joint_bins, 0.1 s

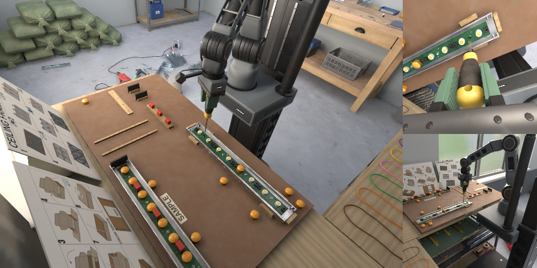R joints -23 6 120 0 54 39, 395 138 204, 0 0 -100, -28 -96 0, 31. Torso joints 540. Base. Camera 850 581 680, -50 -50 -71, -77 64 9

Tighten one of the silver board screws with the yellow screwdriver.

128 128 128 128 128 132 58 128 128 128 128
